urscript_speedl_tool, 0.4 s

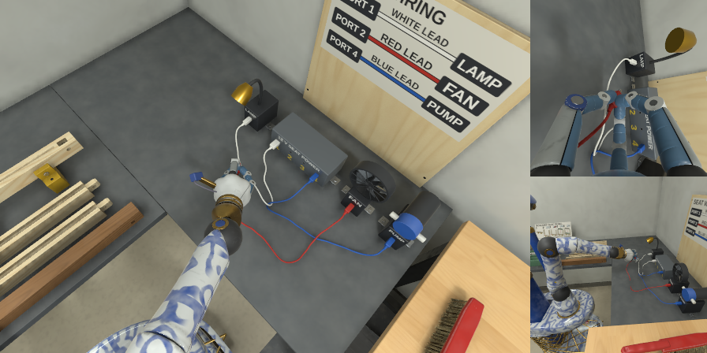R -42 727 383, 5 50 86, 87 -45 21, 3, tips 0 -12 145, 2 2 140, -11 8 145. Base. Camera 826, 4 90 44, 100 -4 0

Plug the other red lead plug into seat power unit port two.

speedl(in_tool([-0.080, 0.105, 0.068, -0.76, -0.37, 0.51]), a=5)
rq_move(210)
set_thumb([0.000, 0.000, 0.000])
set_index([0.002, 0.003, 0.002])
set_middle([0.000, -0.003, 0.000])
set_base([0.000, 0.000, 0.000])
